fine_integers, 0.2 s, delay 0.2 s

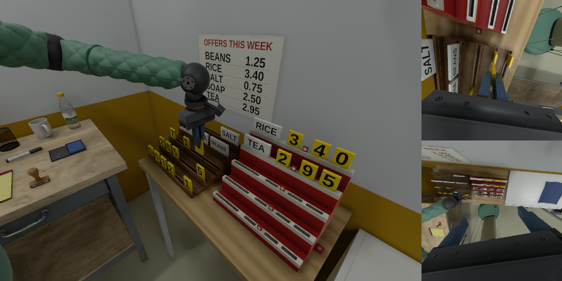R 653 -229 678, 0 0 -100, 0 -100 0, 110. L 640 66 134, 0 0 -100, -95 30 0, 7. Camera 199 -256 474, 72 45 -53, 51 -86 -3
65322,-22879,67837,31403,-2,-33,11000,64005,6553,13402,-18577,25323,22,700

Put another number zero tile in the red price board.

65449,-23030,67748,31417,8,-36,11000,62838,-3384,15012,-18586,25337,50,6
